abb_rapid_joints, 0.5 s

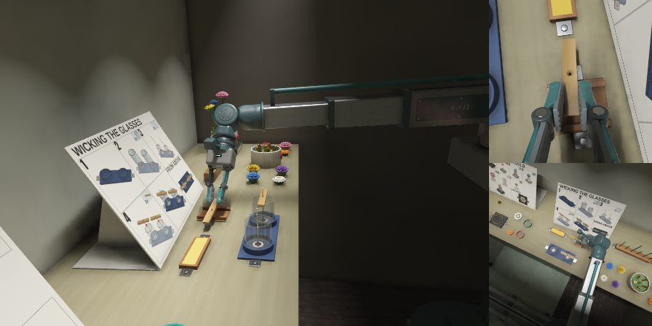R joints -6 88 171 156 35 -81 97, 848 209 61, 7 57 -82, 100 -9 2, 15. Torso joints 588. Base. Camera 631 950 408, 17 -93 -31, -99 -17 -4
MoveAbsJ [-5.8,87.7,170.8,155.7,34.6,-80.8,97.3], vmax, fine, tool0;
g_MoveTo 15.0;
Set_torso [588.0];
Set_base [0.0,0.0,0.0];

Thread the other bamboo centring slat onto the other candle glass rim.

MoveAbsJ [-9.2,90.6,138.0,123.2,44.5,-82.9,98.1], vmax, fine, tool0;
g_MoveTo 6.2;
Set_base [0.0,0.1,0.0];
